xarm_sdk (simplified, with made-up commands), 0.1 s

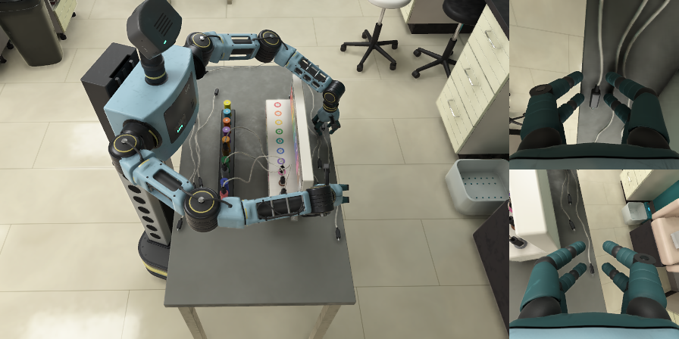R 637 -50 234, 13 65 -75, 95 13 28, 23, tips 18 -19 131, 19 20 131, -19 20 131, -19 -20 131. L 536 395 15, -2 3 -100, -89 -46 0, 30, tips 18 23 131, 19 -23 131, -19 -23 131, -19 23 131. Base. Camera 626 -765 1306, -19 55 -82, 95 33 0
right.set_servo_cartesian([636.6, -49.6, 233.5, 159.4, -36.8, 110.4])
right.set_gripper_position(172)
right.move_thumb(18.3, -19.2, 131.1)
right.move_index(18.6, 19.6, 131.2)
right.move_middle(-18.6, 19.6, 130.9)
right.move_ring(-18.6, -19.6, 130.7)
left.set_servo_cartesian([536.2, 395.4, 15.2, 179.8, 2.3, -62.4])
left.set_gripper_position(225)
left.move_thumb(18.3, 22.9, 130.7)
left.move_index(18.6, -22.8, 131.0)
left.move_middle(-18.6, -22.8, 130.8)
left.move_ring(-18.6, 22.8, 130.9)
base.move(0.0, 0.0, 0.0)

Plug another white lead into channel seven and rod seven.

right.set_servo_cartesian([637.0, -49.4, 233.2, 159.5, -36.8, 110.3])
right.set_gripper_position(170)
right.move_thumb(18.3, -19.7, 131.0)
right.move_index(18.6, 20.2, 131.3)
right.move_middle(-18.6, 20.2, 131.0)
right.move_ring(-18.6, -20.4, 130.9)
left.set_servo_cartesian([536.7, 395.6, 13.4, 179.9, 2.4, -62.4])
left.set_gripper_position(187)
left.move_thumb(18.3, 18.9, 130.7)
left.move_index(18.6, -17.8, 131.0)
left.move_middle(-18.6, -18.8, 130.8)
left.move_ring(-18.6, 17.8, 130.9)
